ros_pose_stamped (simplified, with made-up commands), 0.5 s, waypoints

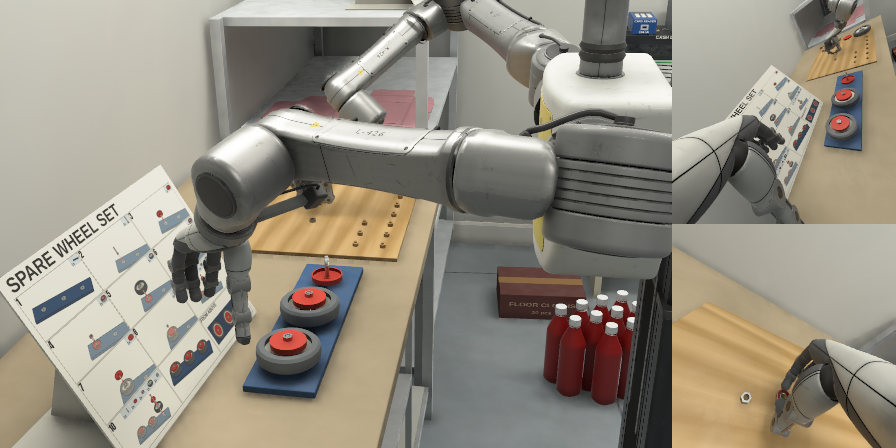R 589 -356 35, 4 3 -100, 97 -26 3, 5, tips 17 34 122, 18 65 124, 7 47 72, -11 44 65. L 501 443 231, 0 0 -100, -71 70 0, 104, tips 9 10 133, 25 -112 135, 6 -113 135, -11 -113 131. Base. Camera 186 1227 708, 20 -89 -41, -98 -20 -4
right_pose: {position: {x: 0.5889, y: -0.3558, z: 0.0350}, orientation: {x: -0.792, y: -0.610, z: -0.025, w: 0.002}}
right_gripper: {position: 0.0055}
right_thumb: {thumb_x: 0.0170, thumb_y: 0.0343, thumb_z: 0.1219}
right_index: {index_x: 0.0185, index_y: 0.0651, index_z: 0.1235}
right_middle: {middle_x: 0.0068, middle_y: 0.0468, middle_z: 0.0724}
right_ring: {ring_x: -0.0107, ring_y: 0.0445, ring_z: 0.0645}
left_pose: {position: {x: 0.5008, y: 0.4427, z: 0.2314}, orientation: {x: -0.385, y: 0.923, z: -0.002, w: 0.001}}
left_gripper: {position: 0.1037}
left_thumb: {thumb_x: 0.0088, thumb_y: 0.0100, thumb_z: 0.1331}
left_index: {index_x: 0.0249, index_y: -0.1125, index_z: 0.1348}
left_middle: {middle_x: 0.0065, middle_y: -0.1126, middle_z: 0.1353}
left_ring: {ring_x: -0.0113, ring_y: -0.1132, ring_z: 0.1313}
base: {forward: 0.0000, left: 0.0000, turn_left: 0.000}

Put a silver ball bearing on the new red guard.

right_pose: {position: {x: 0.5294, y: -0.1687, z: 0.0444}, orientation: {x: -0.744, y: -0.666, z: -0.048, w: 0.019}}
right_gripper: {position: 0.0000}
right_thumb: {thumb_x: 0.0169, thumb_y: 0.0376, thumb_z: 0.1210}
right_index: {index_x: 0.0192, index_y: 0.0615, index_z: 0.1219}
right_middle: {middle_x: 0.0068, middle_y: 0.0478, middle_z: 0.0714}
right_ring: {ring_x: -0.0107, ring_y: 0.0455, ring_z: 0.0635}
left_pose: {position: {x: 0.5009, y: 0.4431, z: 0.2310}, orientation: {x: -0.385, y: 0.923, z: -0.003, w: 0.000}}
base: {forward: 0.0000, left: -0.0002, turn_left: 0.000}
